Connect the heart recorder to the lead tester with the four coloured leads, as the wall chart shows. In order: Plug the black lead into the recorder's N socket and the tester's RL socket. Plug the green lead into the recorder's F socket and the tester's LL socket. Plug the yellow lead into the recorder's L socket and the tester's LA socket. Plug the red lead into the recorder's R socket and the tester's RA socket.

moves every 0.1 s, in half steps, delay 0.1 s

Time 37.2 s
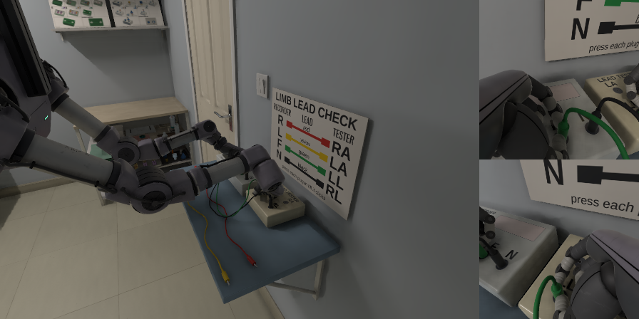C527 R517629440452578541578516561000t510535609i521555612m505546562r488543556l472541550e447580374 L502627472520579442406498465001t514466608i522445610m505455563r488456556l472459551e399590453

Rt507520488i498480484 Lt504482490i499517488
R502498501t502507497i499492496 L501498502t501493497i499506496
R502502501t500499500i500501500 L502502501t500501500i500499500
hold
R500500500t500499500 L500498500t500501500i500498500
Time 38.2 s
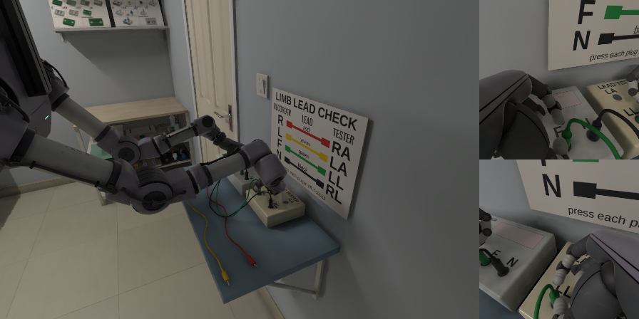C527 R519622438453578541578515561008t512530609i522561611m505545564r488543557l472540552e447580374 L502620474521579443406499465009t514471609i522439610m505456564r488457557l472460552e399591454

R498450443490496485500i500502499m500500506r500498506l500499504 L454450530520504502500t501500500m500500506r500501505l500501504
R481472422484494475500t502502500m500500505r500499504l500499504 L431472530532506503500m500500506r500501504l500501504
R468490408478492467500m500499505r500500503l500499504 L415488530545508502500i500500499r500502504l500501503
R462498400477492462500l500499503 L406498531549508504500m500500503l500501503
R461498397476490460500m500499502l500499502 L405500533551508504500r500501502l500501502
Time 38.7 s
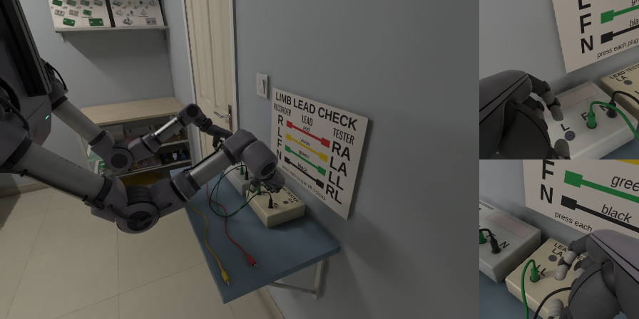C527 R516613419471591528578506563012t515527609i523565610m505544573r489540565l473539558e439589368 L485611484518593467405508470012t515473609i523435610m505456573r489459565l473461558e391595453

R461500397474490461500m500500501 L405500533553508505500
R461500395474490461500 L406502531553510505500
R462502393476490462500 L404504531553510505500
R461504395476492462500 L404504531553508505500
R461508404474492461500 L410508530551508504500
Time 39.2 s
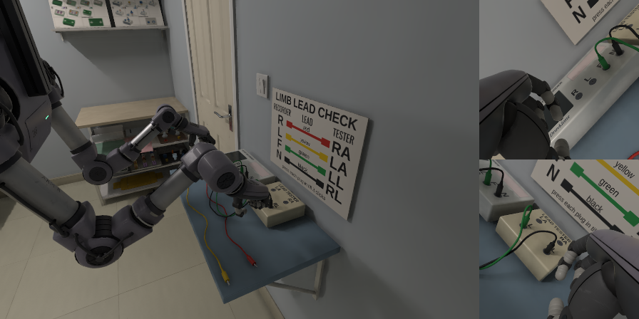C527 R506613390505600505572493569011t516528609i523565610m505544574r489540566l473538559e420602355 L460611495515598513403517483012t515472609i523435609m505456574r489460566l473462560e374604445

R462516414474490459500 L419518529549508504500
R464532429475490457500 L429534523547506503500
R464548444473492457500 L442550515545506502500
R466556457473492457500 L453560512543506504500
R469558464473492457500 L459562513539506503500
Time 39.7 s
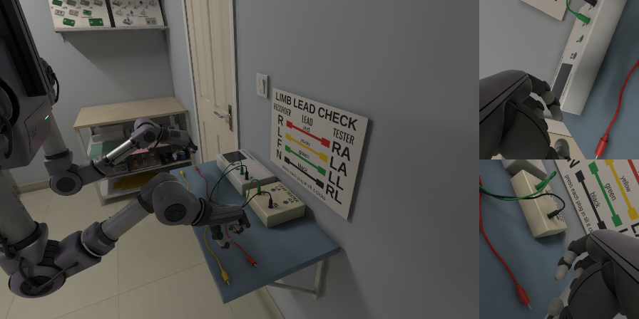C527 R498620370542589484562485577011t516528609i523565610m505544574r489540566l473538559e394608342 L441619503516584552402520498012t515472609i523435609m505456574r489460566l473462560e351608435

R471560465473492457500 L460562509539506503500
R470556468476492462500 L460558507537504502500
R477542477483494472500 L472542504527504501500
R487524486490496483500 L486524504515504500500
R497510495495498490500 L497510503507502498500
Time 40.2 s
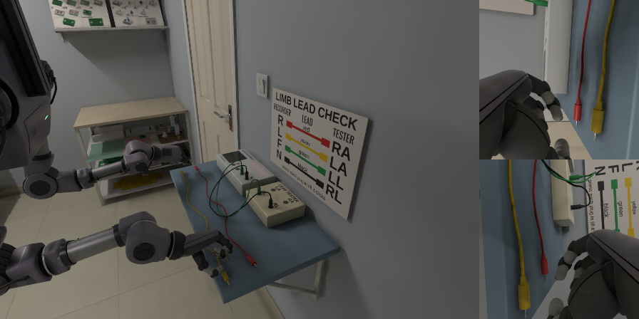C527 R491633362569567471551483584011t516528609i523565610m505544574r489540566l473538559e370604338 L431632506517566573402517508012t515472609i523435609m505456574r489460566l473462560e334606428

L499504502502500499500
hold
hold
R501510498502498501500t500498500i500502500 L502508494t500502500i500498500
R501520498502496501500t500496500i500504500 L504520487500502500500t500503500i500496500
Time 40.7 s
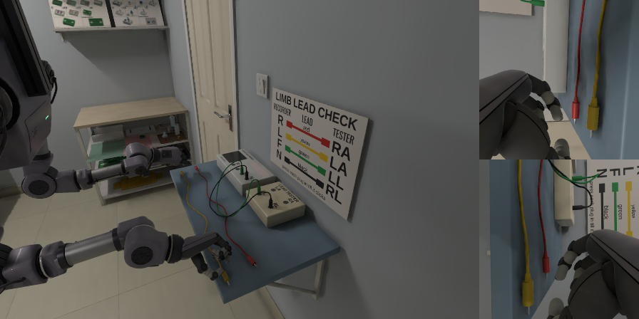C527 R491633361571564471550483585011t516528609i523565610m505544574r489540566l473538559e368604337 L431633506518564575402518509012t515472609i523435609m505456574r489460566l473462560e333606429

R501530496500496500500 L506532479500504500500t500503500
R503536497500496500500i500502500 L507536481500504500500
R502532499500496500500 L505532489500504500500
R501522498 L502524494
R500516500 L500516500
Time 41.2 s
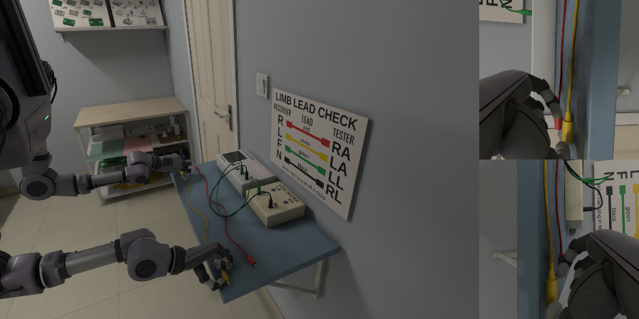C527 R492641361572564474547483586017t515524609i523569610m505544574r489540566l473538559e369604333 L433641502520564574402517512017t515475608i523431609m505456574r489460566l473462560e334605426

R500510500 L499510502
R500508500
L500504500
hold
Rt502500501
Rt502502501i500498500 Lt502498500i500501500
Rt502505500i500495500 Lt502495500i500505500
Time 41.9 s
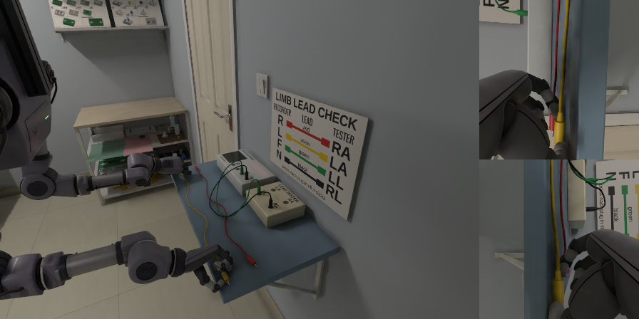C527 R492643361572564474547483586017t514524608i523569610m505544574r489540566l473538559e370604333 L433643502520564574402517512016t514475608i523431609m505456574r489460566l473462560e333605426

R500504500
Ri500495500 Li499505500
R498504499i500495500 Li500505500
Ri500495500 Li500505500
R496504499t500502500i499495500 L498502499t500499500i499505500
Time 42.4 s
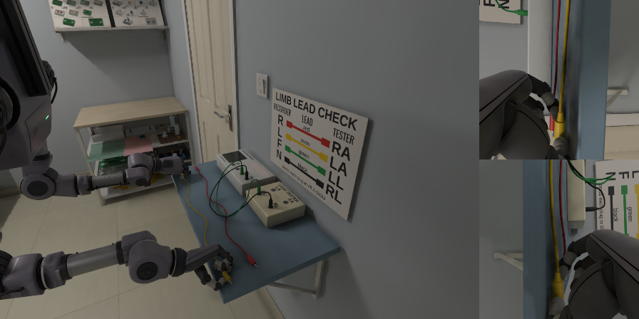C527 R492643361572564474547482586009t515529608i522563610m505544574r489540566l473538559e370604333 L433643502521564574402518512008t515470608i522438609m505456574r489460566l473462560e334605426

R496504499t500503500i499495500 Lt500497500i499505500
Rt500504500i499495500 L497502497i499505500
R496504501i499495500 Lt500496500i499505500
Rt501503499i500496498 L499502498t501497499i500503498
Rt502512494i499489492m500500497r500500498l500500498 L499504498t502488494i499511493m500500498r500500498l500500498
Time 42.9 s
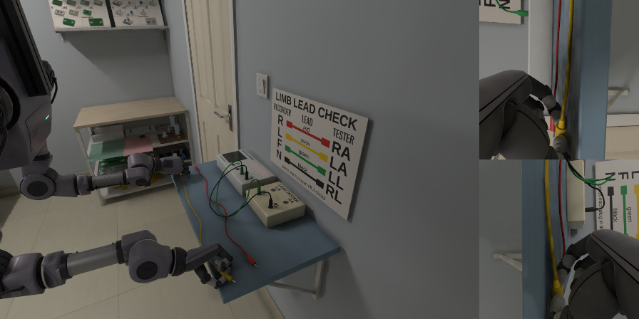C527 R492642361572564474547482586003t515532609i522558610m505544574r489540566l473538559e370604333 L433643502521564574402518512003t515468609i522443610m505456574r489460566l473462560e333605426

R496504501t504520489i499482487r500500497 L497502497t504480489i499517487m500500497r500500497
R495500503t504522488i499482487m500500497l500500497 L499498496t504480489m500500497l500500497
R497494503t505523487i499480487m500500497r500500497 L501492496t504481490m500500497r500500497
R498488506t505519490i499483490m500500497r500500497l500500498 L504486495t504486493i499512493m500500497r500500497l500500498
R498484506t504514493i499487493m500500497l500500498 L502484494t503491496i499508496m500500497l500500498
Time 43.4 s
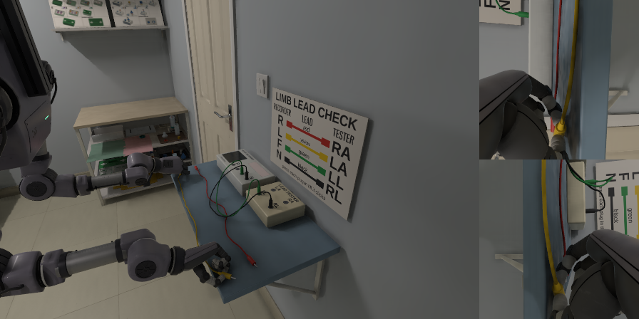C527 R491642362572564474547483586000t513534608i522556609m505544570r489540562l473538556e369604334 L433642501520564574402517512001t514466608i522444608m505456570r489460562l473462557e334605425

R499488504t504510495i499491495m500500497r500500497l500500498 L501490496t504492496m500500497r500500497l500500498
Rm500500497l500500498 Lm500500497l500500498
Rm500500497r500501497l500501498 Lt503489495i499510495m500500497r500499497l500499498
hold
R500498500m500500497r500501498l500501498 L500498500m500500497r500499498l500499498
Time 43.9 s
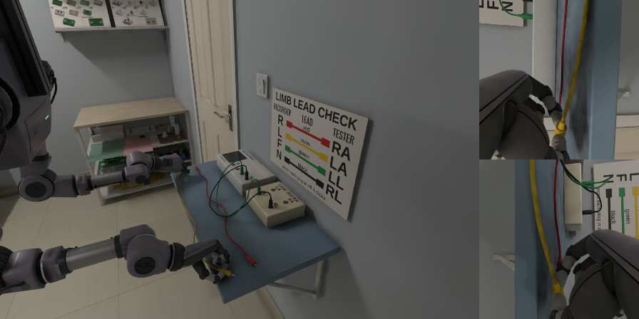C527 R491640363572564474547483586001t514534609i522556609m505544565r488541558l473538553e368604336 L433640500520564574402518512001t514466608i522444609m505456565r488459558l473462553e335605423

R500492500503502503500 L499492502496498501500
R499484502507504506500 L499484502489498501500
R503468505515506515500m500501499r500502499l500501499 L503466505477496500500m500499499r500499499l500499499
R506452508521510521500 L507450506465494498500
R516442515526514526500t504512493i499490494 L516442509457494498500t504486493i499512493r500499499l500499499
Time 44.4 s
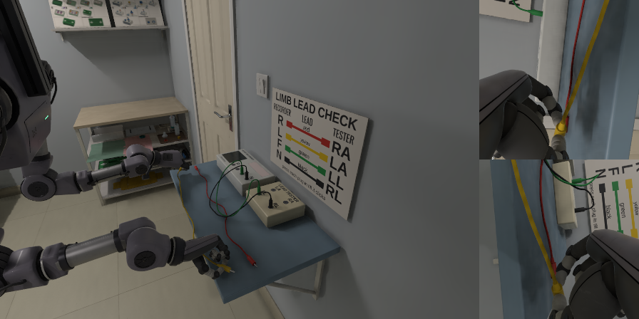C527 R491635363566571477552480583001t514534609i522556609m505544563r488542556l472540551e369604336 L433635501519573566402519507001t514466608i522445609m505456563r488458556l472460552e336605425

R528440525531516530500t504511494i500491495 L526440512452494499500t504487494i499511494
R544444535532516532500t504513492i499489493 L539444515454494501500t504485492i499513492
R553448540534518533500t504512494i499490494 L549446518454494501500t505482490i499515490
R558448544534518533500 L553448519454494499500t505480489i498517488
R558452546534516533500t503511494 L553450519454494499500t506478487i499519486
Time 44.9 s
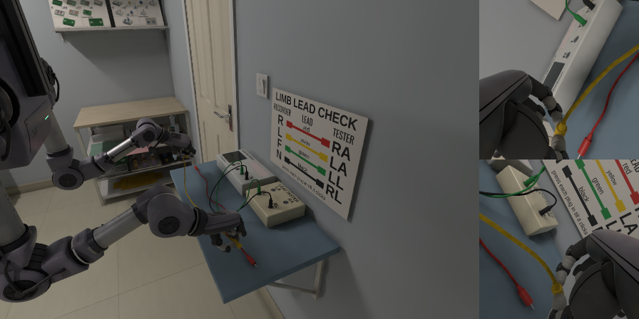C527 R500621372541591493570474567001t514534608i522556609m505545562r488543556l472540551e387607340 L443621503516593532402519494001t514466608i522445609m505455562r488457555l472460551e346608444

R555460553532516532500t503512494 L556458514456494500500t506476486i498521485
R555468562531516530500t504514492i499488492 L562468507460494501500
R553478577530516527500t504510494i500491495 L569478499463494500500t507478487i499519486
R549488589528514527500t504513493i499489493 L576486490465494498500t507478486i498520485
R546496594526512524500t504512494i499490494 L577492487467494499500
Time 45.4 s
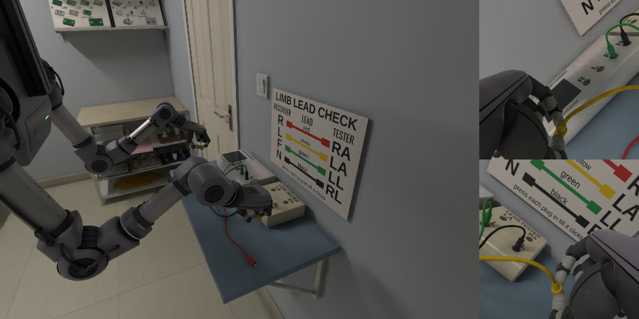C527 R514613390515597517585479548001t514534608i522555609m505545562r488543556l472540551e414605350 L459613503514599496403513482000t512465608i522445610m505455562r488457555l472460551e365603463

R546496594526512524500t504514492i499488492 L577494487467496499500
R546496594526514524500t505517491i499486491 L577492487467496499500t508477484i498521483
R548498595526514524500t505519489i499484489 L579492487467494499500t508477485
R546500594527512522500t505521487i498482487 L577496487467494499500
R543502589525514522500t506523485i499480485 L573500485467496499500
